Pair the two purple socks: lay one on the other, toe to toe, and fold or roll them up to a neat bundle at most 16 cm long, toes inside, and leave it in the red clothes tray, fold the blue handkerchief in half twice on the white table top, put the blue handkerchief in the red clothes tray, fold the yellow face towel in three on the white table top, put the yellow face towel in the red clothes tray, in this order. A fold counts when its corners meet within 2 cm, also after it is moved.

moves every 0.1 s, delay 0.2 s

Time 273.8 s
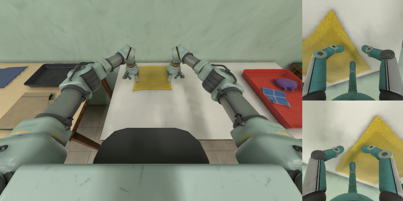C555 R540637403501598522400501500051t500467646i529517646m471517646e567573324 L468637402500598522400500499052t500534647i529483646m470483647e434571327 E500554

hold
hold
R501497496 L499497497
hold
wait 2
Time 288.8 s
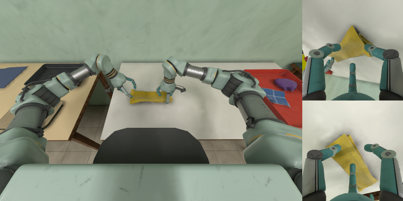C555 R524635354500600500414500449066t500459647i536521647m465521646e586574319 L465629361550586494417550523067t500541646i536479646m464479646e393579309 E500554

L486508513495487474500
L489511512495487475500
L491511511495489477500
L495509507496492484500
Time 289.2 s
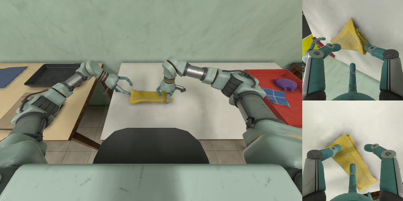C555 R524635354500600500414500449066t500459647i536521647m465521646e586574319 L460631367576565499436576506067t500541646i536479646m464479646e390590301 E500554

hold
hold
hold
hold
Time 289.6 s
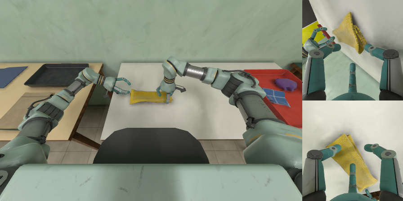C555 R524635354500600500414500449066t500459647i536521647m465521646e586574319 L458633369585553502447585499067t500541646i536479646m464479646e391594299 E500554

hold
hold
L502498499
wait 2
L501498498
hold
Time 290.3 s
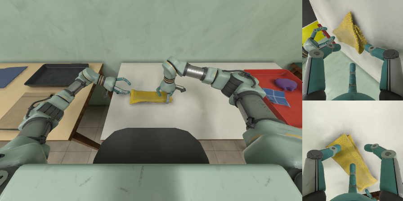C555 R524635354500600500414500449066t500459647i536521647m465521646e586574319 L459633369585553502447585498067t500541646i536479646m464479646e391594300 E500554

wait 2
L507500503
L513502506
L518503508
L519503508
L520502505
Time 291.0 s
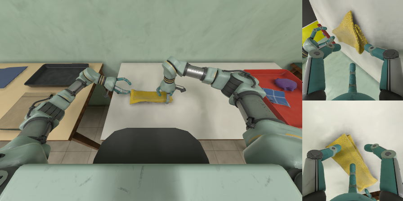C555 R524635354500600500414500449066t500459647i536521647m465521646e586574319 L460633370585553502447585498067t500541646i536479646m464479646e393595301 E500554

L519501503
L519500500
L518499498
L518499496
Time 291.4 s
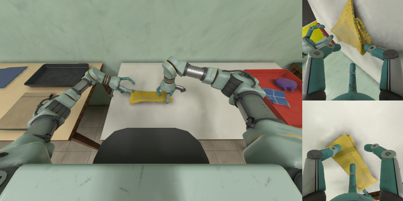C555 R524635354500600500414500449066t500459647i536521647m465521646e586574319 L466634372585553502447585498067t500541646i536479646m464479646e397595303 E500554

L517500495
L517500494
L516500495
L512499496
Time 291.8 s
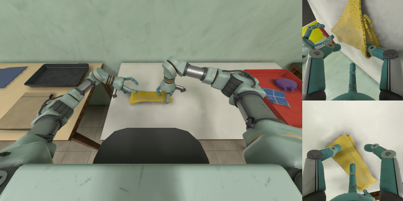C555 R524635354500600500414500449066t500459647i536521647m465521646e586574319 L472635372585553502447585498067t500541646i536479646m464479646e399597304 E500554

L507499497
hold
hold
hold
